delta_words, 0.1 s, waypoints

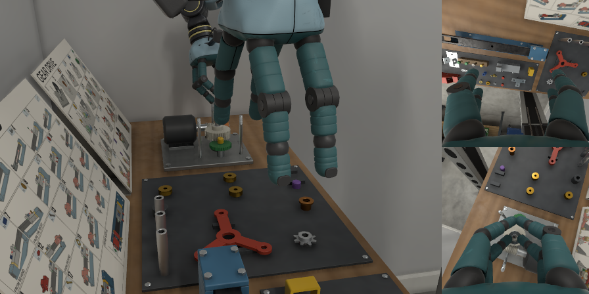R -11 280 979, 26 85 -46, -87 0 -49, 0, tips 18 -5 130, 19 8 130, -19 11 131, -19 -13 132. L 36 130 338, 0 100 0, -31 0 95, 112, tips 19 66 131, 19 -66 131, -19 -66 131, -19 66 131. Base. Camera 1286, -1 39 92, 100 2 0

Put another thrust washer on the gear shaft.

R right 1 down 7 tipaway 1t500503499i500496499m500495498r500508497 L right 0 tipaway 0 B500500500
